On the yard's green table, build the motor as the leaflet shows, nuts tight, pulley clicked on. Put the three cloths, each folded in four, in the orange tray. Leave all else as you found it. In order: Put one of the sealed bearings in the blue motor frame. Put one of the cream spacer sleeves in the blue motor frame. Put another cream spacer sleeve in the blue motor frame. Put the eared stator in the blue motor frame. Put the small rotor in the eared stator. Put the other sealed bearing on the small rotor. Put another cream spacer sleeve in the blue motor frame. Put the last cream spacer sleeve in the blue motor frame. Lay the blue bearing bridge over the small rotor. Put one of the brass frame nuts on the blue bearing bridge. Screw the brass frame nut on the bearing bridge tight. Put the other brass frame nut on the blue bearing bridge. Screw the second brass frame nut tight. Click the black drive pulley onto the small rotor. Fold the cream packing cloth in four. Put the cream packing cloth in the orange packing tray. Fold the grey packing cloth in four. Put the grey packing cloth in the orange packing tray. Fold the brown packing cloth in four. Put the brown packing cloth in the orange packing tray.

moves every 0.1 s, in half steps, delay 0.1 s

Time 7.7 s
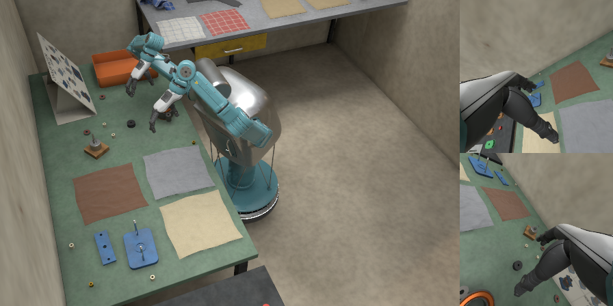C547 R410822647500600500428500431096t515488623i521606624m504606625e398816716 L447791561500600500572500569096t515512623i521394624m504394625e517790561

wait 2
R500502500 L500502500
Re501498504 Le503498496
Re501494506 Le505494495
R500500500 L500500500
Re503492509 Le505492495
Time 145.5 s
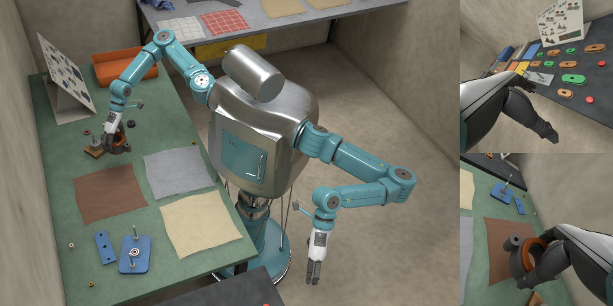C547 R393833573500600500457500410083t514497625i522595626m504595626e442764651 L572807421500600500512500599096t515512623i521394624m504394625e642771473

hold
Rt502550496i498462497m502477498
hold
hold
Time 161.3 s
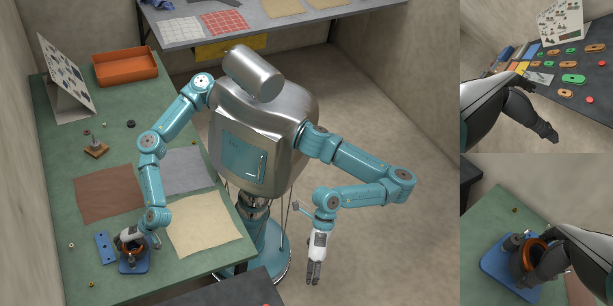C547 R423861466498600507400498498083t516497625i522595626m504595626e438797534 L572807421500600500512500599096t515512623i521394624m504394625e642772473

R500500502t500499500i500501500m500501500
Rt500499500i500501500m500502500
Rt500499500i500502500m500502500
Rt500496499i500505500m500507500
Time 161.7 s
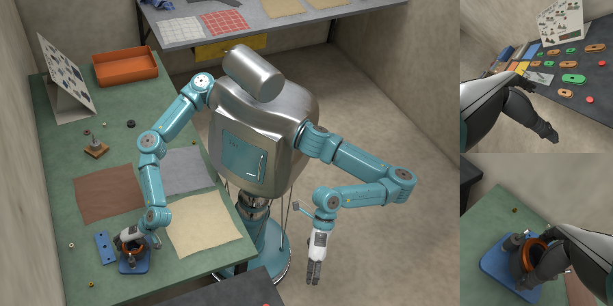C547 R423861466498600507400498498090t516493624i522598626m504598626e438797534 L572807421500600500512500599096t515512623i521394624m504394625e642772473

Rt500495499i499508499m500508500
Rt499495499
hold
hold
hold
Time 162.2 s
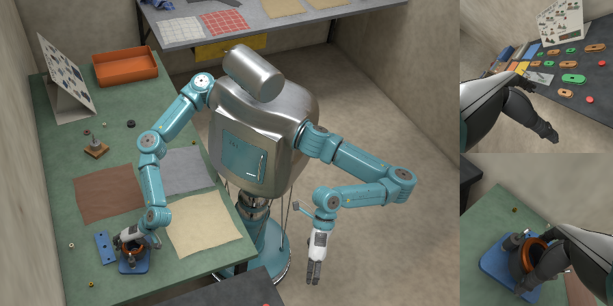C547 R423861466498600507400498498096t515488623i522604625m504606626e438797534 L572807421500600500512500599096t515512623i521394624m504394625e642772473

Rm500501499
Ri499502499
hold
Ri500503499
Ri500503499
Ri500503499
Ri500501500
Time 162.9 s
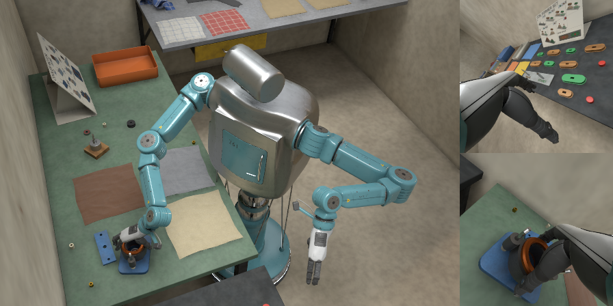C547 R423861466498600507400498498096t515488623i521607624m504607625e438797534 L572807421500600500512500599096t515512623i521394624m504394625e642772473

Ri500499500
hold
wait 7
R500502498
hold
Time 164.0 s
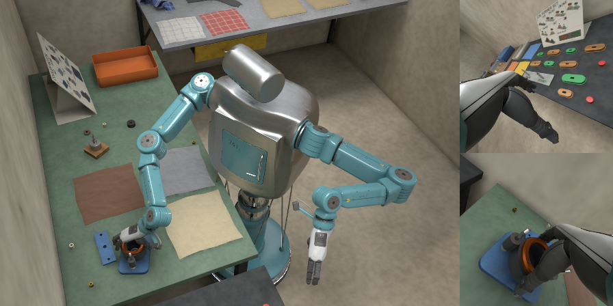C547 R422862466498600507400498498096t515487623i521606624m504607625e438797534 L572807421500600500512500599096t515512623i521394624m504394625e642772473

hold
R498500500
hold
hold
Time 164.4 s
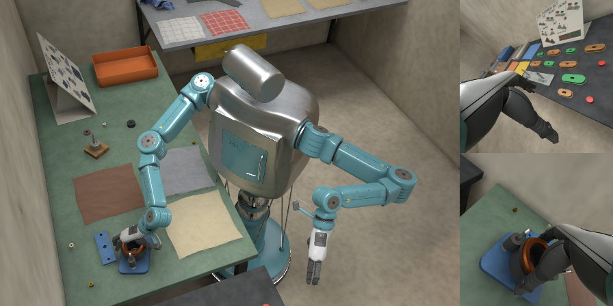C547 R422862466498600507400498498096t515487623i521606624m504607625e438798534 L572807421500600500512500599096t515512623i521394624m504394625e642772473

R500494500
R500488500
R500480500
R500474500
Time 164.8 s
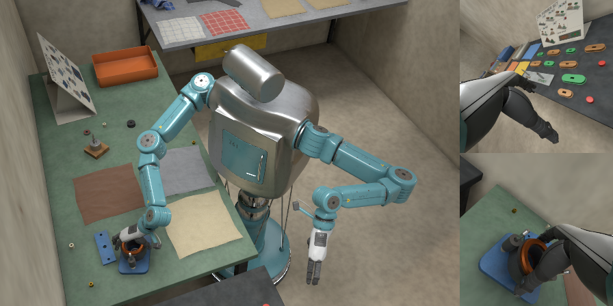C547 R422859466498600507400498498096t515487623i521606624m504607625e437797534 L572807421500600500512500599096t515512623i521394624m504394625e642772473

R500466500
R500460500
R500452500
R500446502498498498500
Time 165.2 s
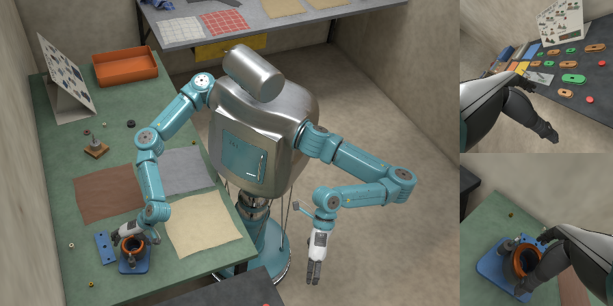C547 R422852466498600507400498498096t515487623i521606624m504607625e435794534 L572807421500600500512500599096t515512623i521394624m504394625e642772473

R497444506494496497500
R496448510494494499500e471472520
R496452512494496499500
R494460513496496497500
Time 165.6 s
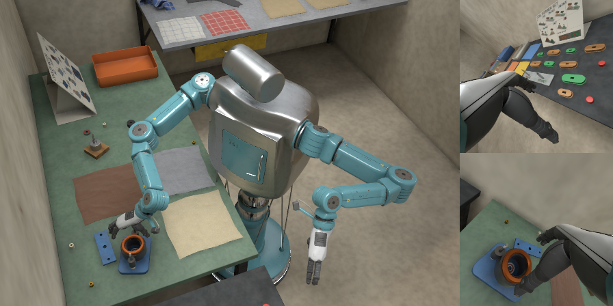C547 R422840467499600503400499495096t515487623i521606624m504607625e429788538 L572807421500600500512500599096t515512623i521394624m504394625e642772473

R494468515496496497500
R494474515496498499500
R496480512
R497486506498498500500
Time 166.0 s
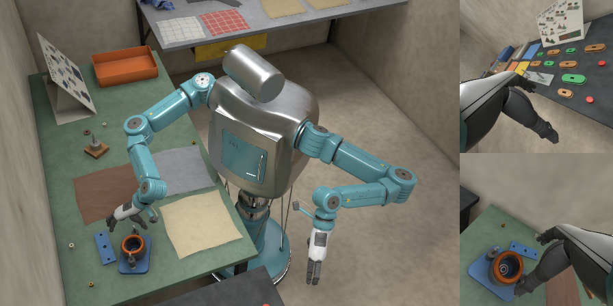C547 R421834470500600500400500493096t515487623i521606624m504607625e426786542 L572807421500600500512500599096t515512623i521394624m504394625e642772473

hold
R498498502
hold
R500500500
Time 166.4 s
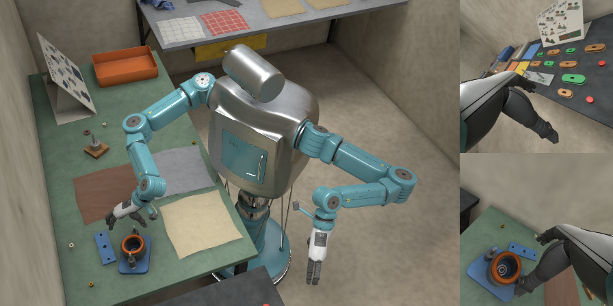C547 R420833471500600500400500492096t515487623i521606624m504607625e424785543 L572807421500600500512500599096t515512623i521394624m504394625e642772473

hold
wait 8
R496500510
R491500521
R484500534500502500500
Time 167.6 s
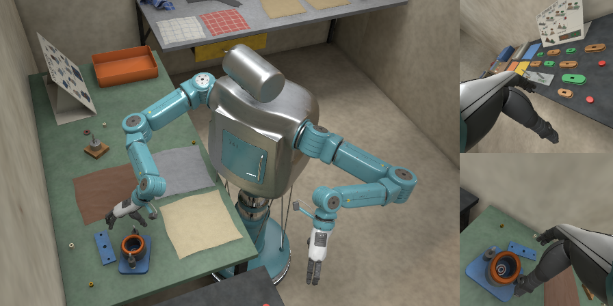C547 R420833472500600500400500492096t515487623i521606624m504607625e424785544 L572807421500600500512500599096t515512623i521394624m504394625e642772473

R479498545
R475498557
R471500566500502498500
R465500578e464492575
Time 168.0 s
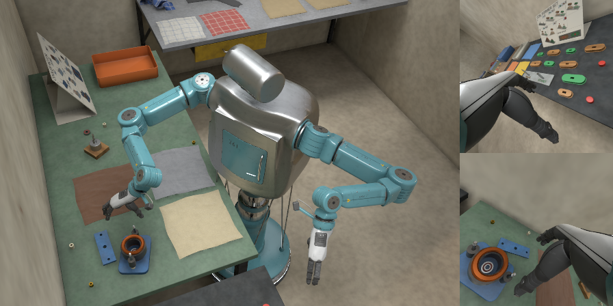C547 R414833484500600500400500494096t515487623i521606624m504607625e417786556 L572807421500600500512500599096t515512623i521394624m504394625e642772473

R460498589502504500500
R457498592
R457498592
R459498593500502498500
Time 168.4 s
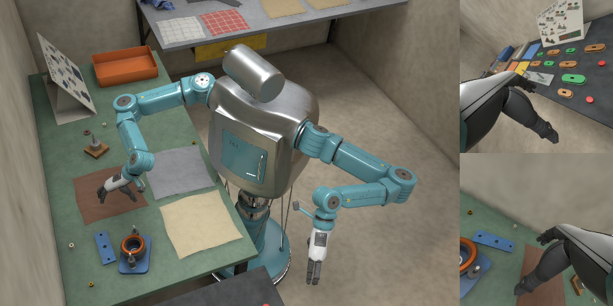C547 R405832503500600500400500495096t515487623i521606624m504607625e410785575 L572807421500600500512500599096t515512623i521394624m504394625e642772473

R459498593500504500500
R457498592500504500500
R457498592
R459500593502502500500
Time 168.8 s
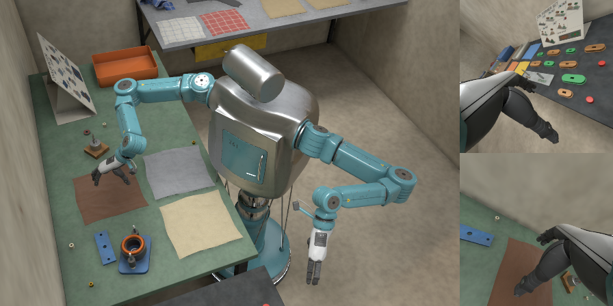C547 R397832521500600499400500497096t515487623i521606624m504607625e409783591 L572807421500600500512500599096t515512623i521394624m504394625e642772473

R459500593502504500500
R457498592
R459498593
R459498593500502500500
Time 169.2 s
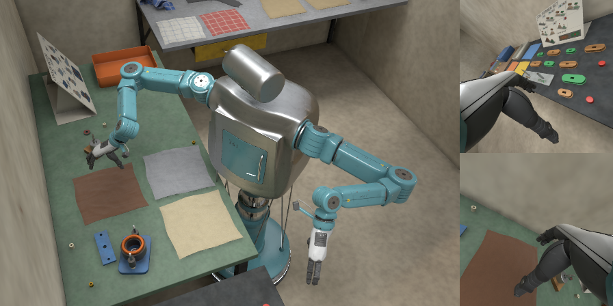C547 R388832541500600500400500499096t515487623i521606624m504607625e412778612 L572807421500600500512500599096t515512623i521394624m504394625e642772473

R459498593500504500500
R459498595
R461500595500502500500
R461500595500504500500e545478560
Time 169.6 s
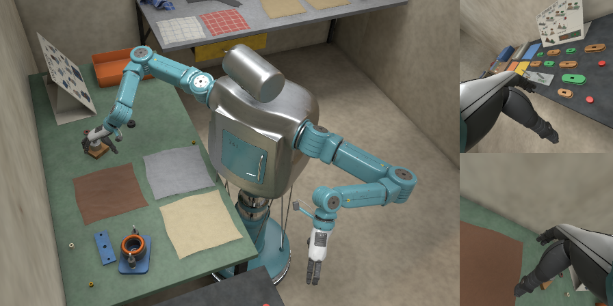C547 R379831561500600500400500501096t515487623i521606624m504607625e420771629 L572807421500600500512500599096t515512623i521394624m504394625e642772473

R461500595
R461498593500502500500
R463500593502502500500
R468500586502504500500
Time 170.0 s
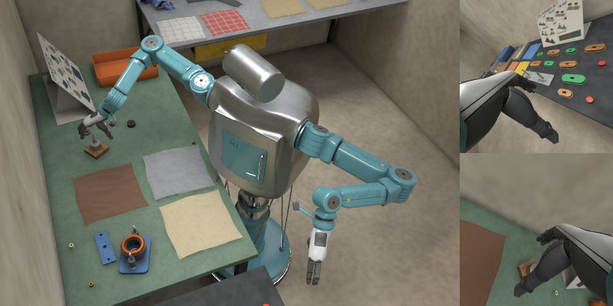C547 R370831583500600500400500503096t515487623i521606624m504607625e432765643 L572807421500600500512500599096t515512623i521394624m504394625e642771473

R472500575
R476498561
R480500549
R484500538500502500500
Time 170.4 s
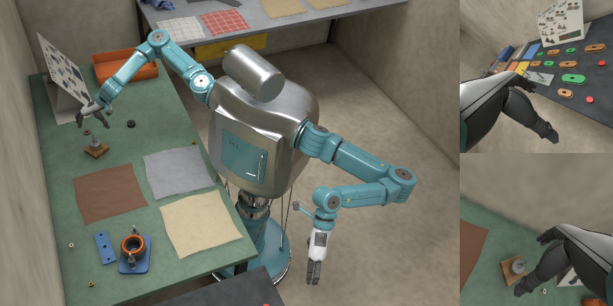C547 R365831596500600500400500504096t515487623i521606624m504607625e437762647 L572807421500600500512500599096t515512623i521394624m504394625e642771473

R490500527
R494500513
hold
R500500500
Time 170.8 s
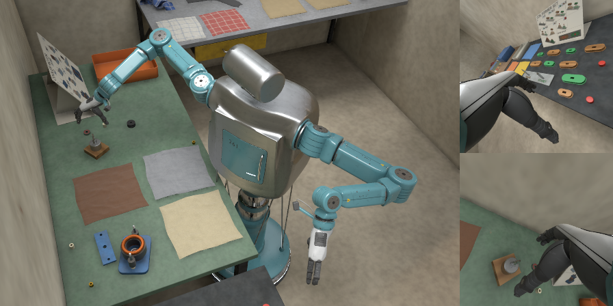C547 R363831601500600500400500505096t515487623i521606624m504607625e438761648 L572807421500600500512500599096t515512623i521394624m504394625e642771473

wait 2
Rm500499500
Ri498500500m500487501
Ri496500500m500457488
Ri495500500m501442464
Rm502456455
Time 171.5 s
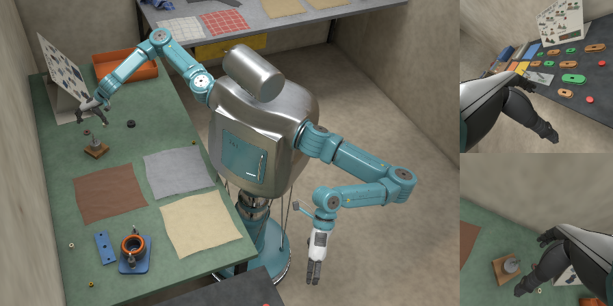C547 R363831601500600500400500505089t515487623i518606624m504576620e438761648 L572807421500600500512500599096t515512623i521394624m504394625e642771473

Rm502480466
Rm501495485
Rm501498493
Rm500499495
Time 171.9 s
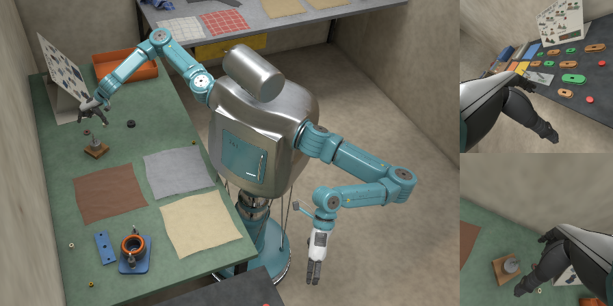C547 R363831600500600500400500505072t515487623i516606624m506544579e438761648 L572807421500600500512500599096t515512623i521394624m504394625e642771473

Rt500510501i499495501
R500502500t500515502i499490502m500500498
R498504500t500515501i500488501
R498504500t500512500i500487500
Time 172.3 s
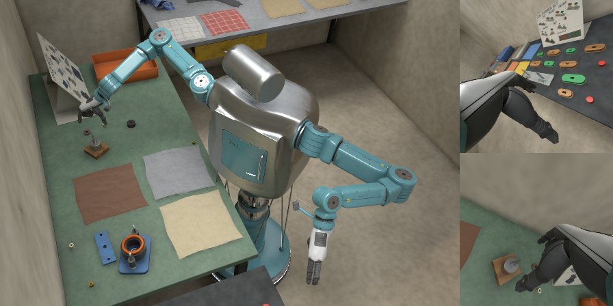C547 R363831600500600500400500505061t515496624i515600625m506543575e438761648 L572807421500600500512500599096t515512623i521394624m504394625e642771473

R498504500t500511500i500489500
R498506500t500512500i500488500
R498508500t500513500i500487500
R498510500t500511500i500488500
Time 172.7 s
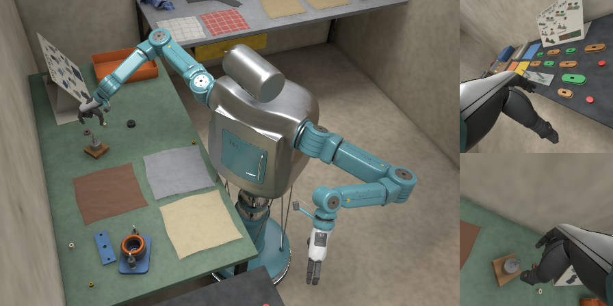C547 R363833600500600500400500505035t515513625i515583625m506543574e438762648 L572807421500600500512500599096t515512623i521394624m504394625e642771473

R496510499t500509500i500488500
R496510501t500507500i500495500
R498510502t500502500i500495500
R498510500t500499500i500499500
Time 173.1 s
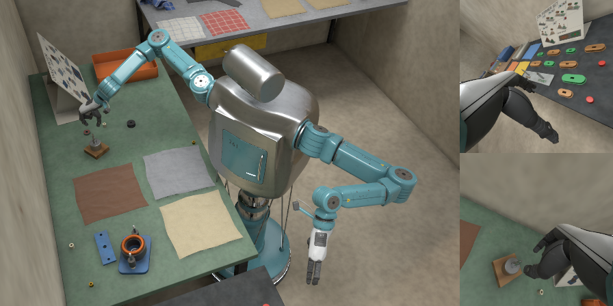C547 R362835601500600500400500505018t515524625i515571625m506543574e437762647 L572807421500600500512500599096t515512623i521394624m504394625e642771473

R496510499t501506498i501491498m500500499
R496512499t500502500i500499500m500500501
R496512499t500506499i500495499m500501500
R498510500t501511498i501490498m500500497
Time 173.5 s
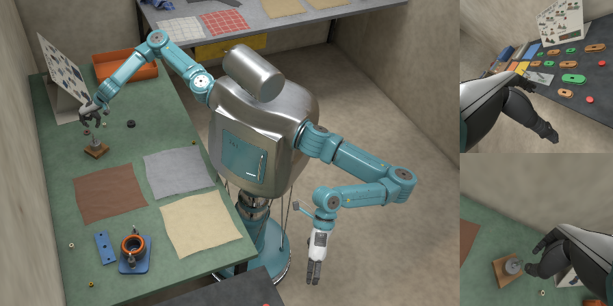C547 R361837600500600500400500505013t516527624i516566625m506543574e436763646 L572807421500600500512500599096t515512623i521394624m504394625e642771473

R498510502t500499500i500502500m499500500
R496510501i499505501m500500501
R496510499
R498508498
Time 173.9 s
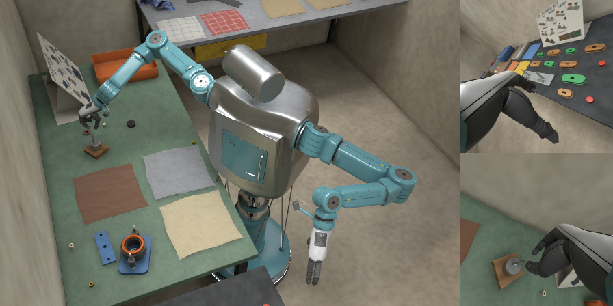C547 R361839601500600500400500505012t515528624i515567625m506544574e435763645 L572807421500600500512500599096t515512623i521394624m504394625e642771473

R498508500
hold
R498504500
R498504500498500502500
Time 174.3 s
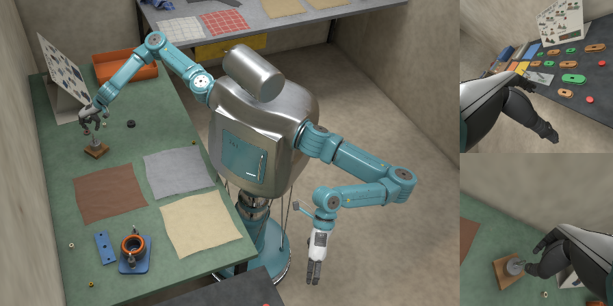C547 R360841600500600500400500505015t515526624i515568625m507544574e434764645 L572807421500600500512500599096t515512623i521394624m504394625e642771473

hold
R500500502500500500500
hold
hold
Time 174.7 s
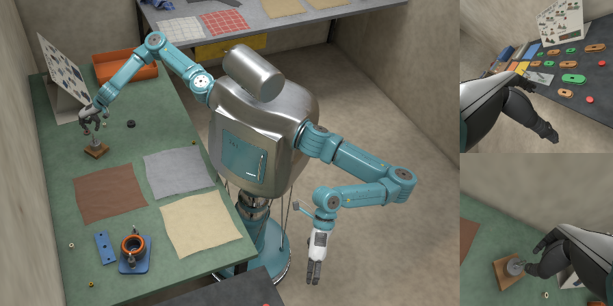C547 R360841600500600500400500505015t515526624i515568625m507544574e434764645 L572807421500600500512500599096t515512623i521394624m504394625e642771473

R500504500
R500508500
R500514500
R500518500
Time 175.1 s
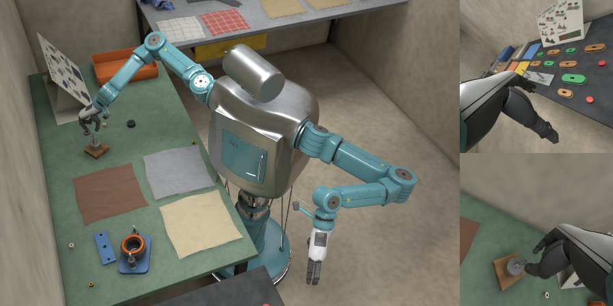C547 R360843600500600500400500505015t515526624i515568625m507544574e434764645 L572807421500600500512500599096t515512623i521394624m504394625e642771473

R502524500
R502526500
R500528500
R500528500
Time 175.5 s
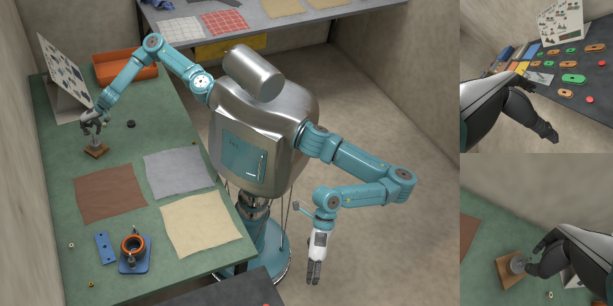C547 R360847601500600500400500505015t515526624i515568625m507544574e433765644 L572807421500600500512500599096t515512623i521394624m504394625e642771473

R500528500
R500528500
R500524500
R500522500
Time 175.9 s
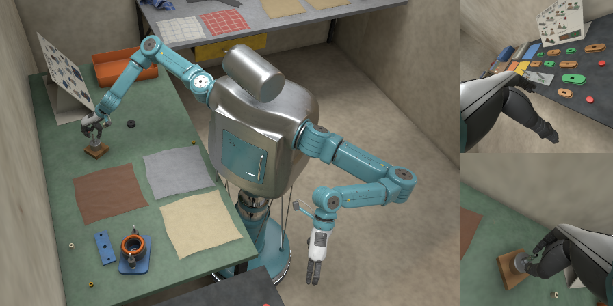C547 R360853601500600500400500505015t515526624i515568625m507544574e431766642 L572807421500600500512500599096t515512623i521394624m504394625e642771473

R500516500
R500510500
hold
hold
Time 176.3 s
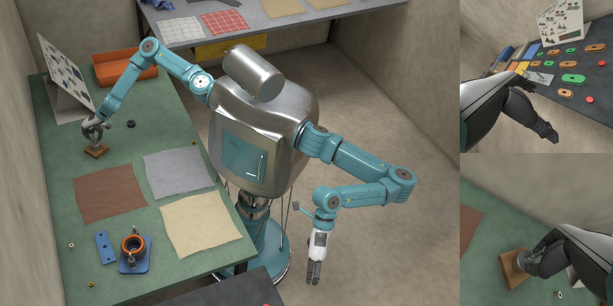C547 R360856601500600500400500505015t515526624i515568625m507544574e429767641 L572807421500600500512500599096t515512623i521394624m504394625e642771473

R500500500
hold
Rt500502500i500498500
Rt500504500i500496500
Ri500495500
Rt500503500i500495500
Rt500503500i501495500
Rt500503500i501495500
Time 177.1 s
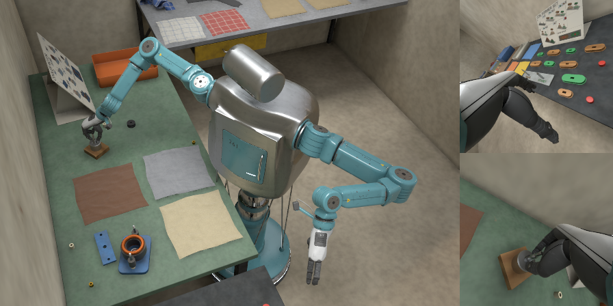C547 R360856601500600500400500505008t515530624i515562625m507544574e429767641 L572807421500600500512500599096t515512623i521394624m504394625e642771473

Rt500503500i501495500
Rt500503501i499500500
Rt500503500
Rt500504500i500500499
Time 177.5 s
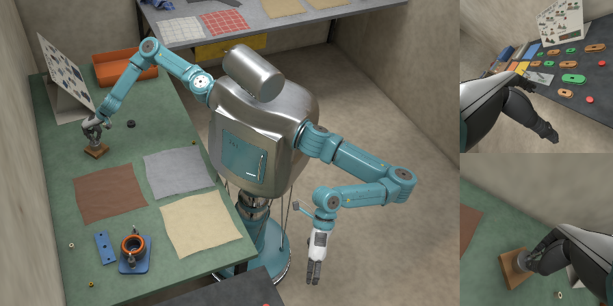C547 R360856601500600500400500505004t516533624i516560626m506544574e429767641 L572807421500600500512500599096t515512623i521394624m504394625e642771473

Rt499505500
hold
Rt500504500i500499500
Rt500505500
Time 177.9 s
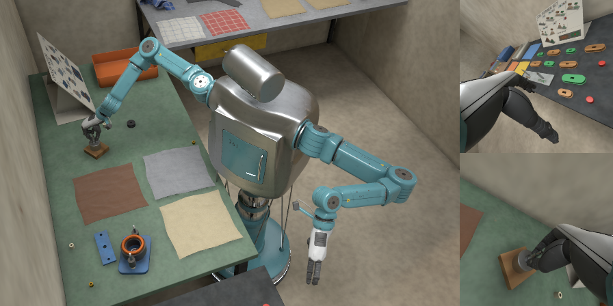C547 R360856601500600500400500505000t515538625i515562625m506544574e429767641 L572807421500600500512500599096t515512623i521394624m504394625e642771473

Rt501506498i501494498
Rt502517493i503482493m500500497
Rt503527486i505471487
Rm500500497
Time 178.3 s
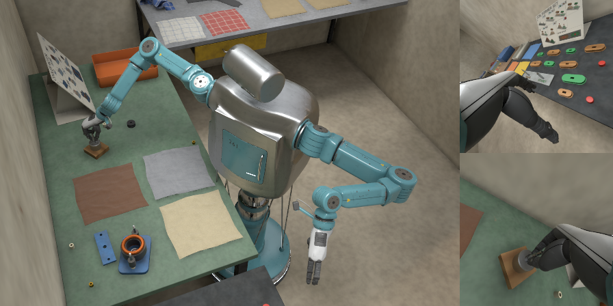C547 R360856601500600500400500505000t515540624i516561625m507544572e429767641 L571807421500600500512500599096t515512623i521394624m504394625e642771473

Rt502519492i503480492m500500497
Rt501512495i501486495m500500497
Rt502512495m500500497
Rt502513495m500500497
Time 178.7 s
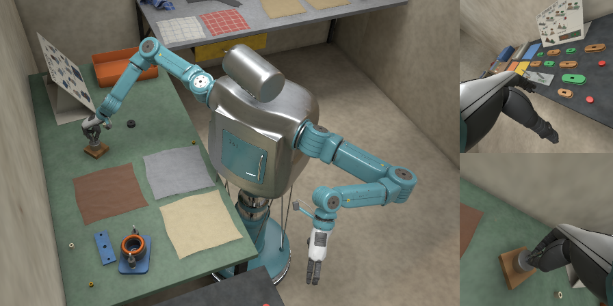C547 R360856601500600500400500505000t515540624i516560625m507544569e429767641 L572807421500600500512500599096t515512623i521394624m504394625e642771473

Rm500500497
hold
Ri502487496m500500497
hold
R498498500
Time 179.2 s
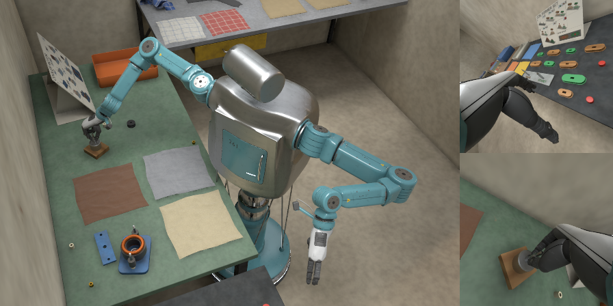C547 R360856601500600500400500505000t515539624i516560625m507544565e429767641 L572807421500600500512500599096t515512623i521394624m504394625e642771473

R498496500m500501498e507506507
R500492500e507504507
R500490500
R500488500t502517494i503484494
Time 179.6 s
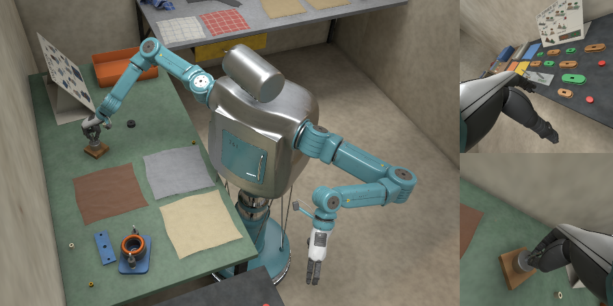C547 R360856601500600500400500505000t515539624i516560625m507545563e430768641 L571807421500600500512500599096t515512623i521394624m504394625e642772473

R500488500t503520492i504481492
R500488500t503523490i504478490
R500488500t504525488i504475488
R502486500t505528486i504473487
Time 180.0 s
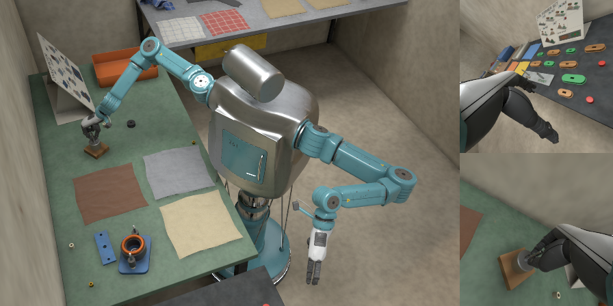C547 R360854601500600500400500505000t514540624i516560625m507545563e431767642 L571807421500600500512500599096t515512623i521394624m504394625e642771473

Rt505530485i505472486
Ri506472486
hold
hold
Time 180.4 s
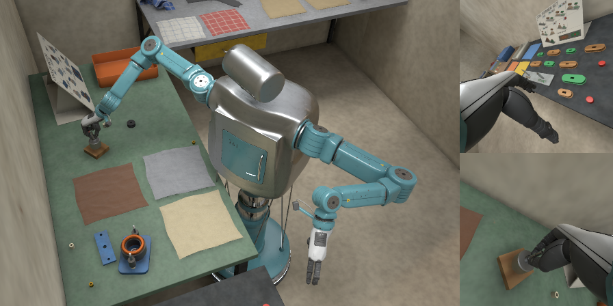C547 R360853601500600500400500505000t514540624i516559625m507545562e431767642 L571807421500600500512500599096t515512623i521394624m504394625e642771473

R500488500
R500480500
R500472500
R502464500
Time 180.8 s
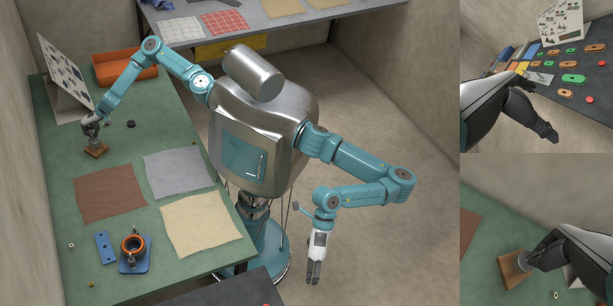C547 R360851601500600500400500505000t514540624i516559625m507545562e431767643 L571807421500600500512500599096t515512623i521394624m504394625e642771473

R502454500
R502446500
R500438498
R503432494
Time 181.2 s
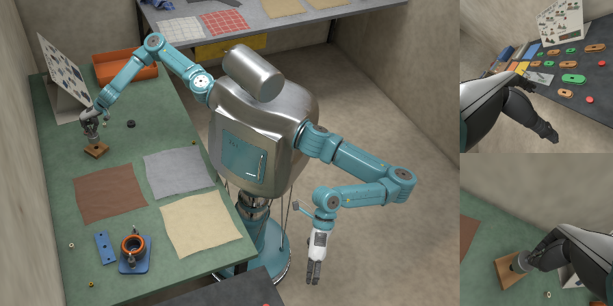C547 R360841601500600500400500505000t514540624i516559625m507545562e435764646 L571807421500600500512500599096t515512623i521394624m504394625e642771473

R506432485500496500500
R512436476500492500500
R518446462500490500500
R522460449500488500500
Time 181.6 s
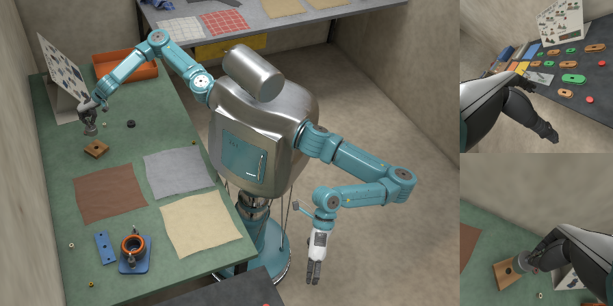C547 R362830598500600500400500502000t514540624i516559625m507545562e437762647 L571807421500600500512500599096t515512623i521394624m504394625e642771473

R526476441500486500500
R526486437500486500500e485510490
R528492438500486500500e482518487
R528494436500486500500e480514485
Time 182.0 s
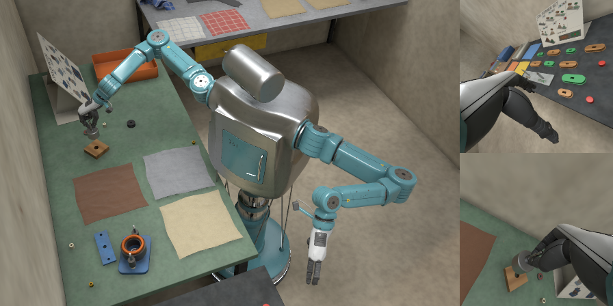C547 R367824586500600500400500493000t514540624i516559625m507545562e435762646 L571807421500600500512500599096t515512623i521394624m504394625e642772473

R528496436500486500500
R528498436500486500500
R528496438498488500500t507530485
R528496438500488500500
